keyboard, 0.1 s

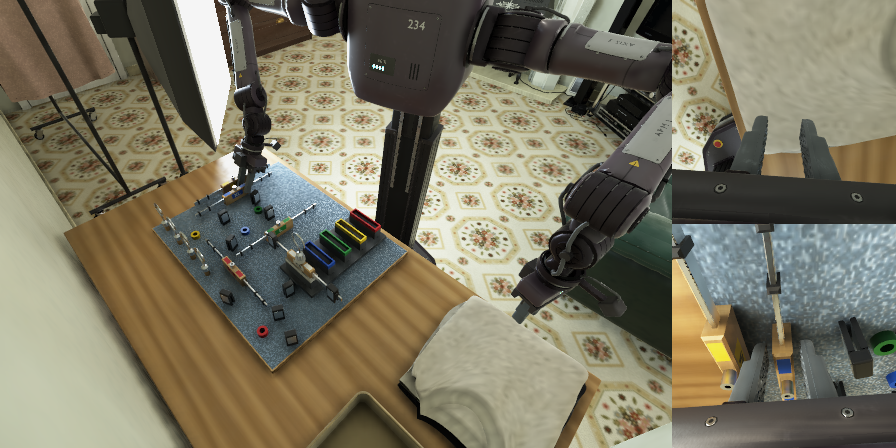R -295 747 875, -30 91 -30, 72 0 -70, 28. L 370 615 350, 0 100 0, -88 0 -48, 28. Base. Camera 1542, 0 73 69, 100 0 0

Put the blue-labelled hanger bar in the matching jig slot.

R> x28
